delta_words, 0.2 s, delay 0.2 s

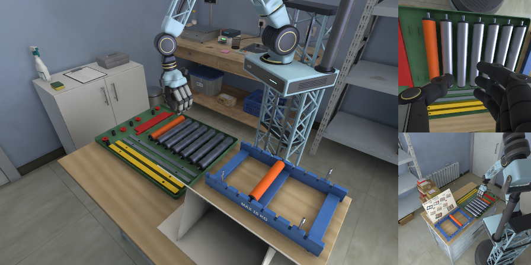R -102 536 912, 12 99 -10, 76 -16 -63, 39, tips 0 -32 176, 30 31 178, 0 30 178, -30 30 178. Base. Camera 715, 0 60 80, 100 0 0

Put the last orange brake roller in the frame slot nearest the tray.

R left 66 down 40 away 60 tipnear 1 tipright 1 close 1t500501500i500500500m500501500r500501500 B500500500
